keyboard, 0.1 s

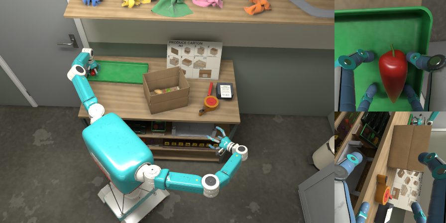R 296 1476 754, -63 37 68, 33 -67 67, 110, tips 0 -62 123, 62 0 123, 0 62 123, -62 0 124. L -597 1621 1425, 0 100 0, -79 0 -62, 68, tips 0 41 123, 41 0 123, 0 -41 123, -41 0 123. Base. Camera 1642, 0 84 54, 100 0 0

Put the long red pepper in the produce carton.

L> x1
